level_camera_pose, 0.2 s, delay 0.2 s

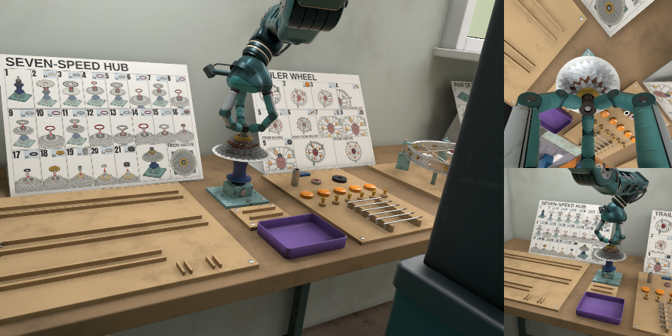R 7 219 901, 0 100 0, 70 0 72, 20, tips 0 -19 135, 15 9 135, -15 9 135. Base. Camera 367, 4 32 95, 99 -11 0
R502555475500600500570500572020t500500500i500500500m500500500 B500500500

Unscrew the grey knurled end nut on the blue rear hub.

R502555475500600500586500551026t500496500i503501500m498501500
